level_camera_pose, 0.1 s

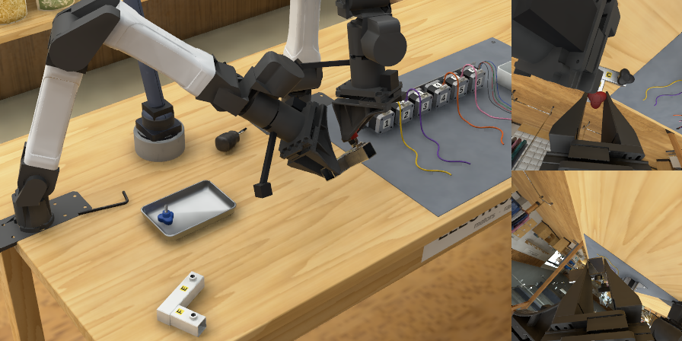R 143 891 1191, 81 59 9, -56 70 44, 25. L 176 830 1229, 13 96 -23, 57 12 81, 28. Camera 986, 1 60 80, 100 -2 0
R536723548581559509444570544025 L544707557513596477557512581028

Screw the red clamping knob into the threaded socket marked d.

R536723548581558509444570544015 L544707557520597485569497572043
